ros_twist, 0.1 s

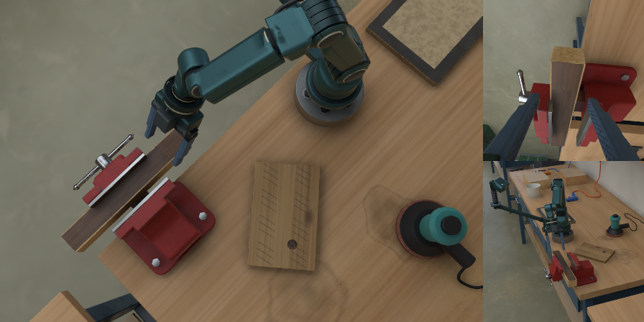R 342 -135 135, 47 -1 -88, 0 100 0, 66. Camera 378 112 1017, -13 -14 -98, -71 71 0

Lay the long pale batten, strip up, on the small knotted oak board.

twist: {linear: {x: 0.055, y: 0.002, z: -0.138}, angular: {x: 0.00, y: 0.00, z: 0.00}}
gripper: {position: 0.060}
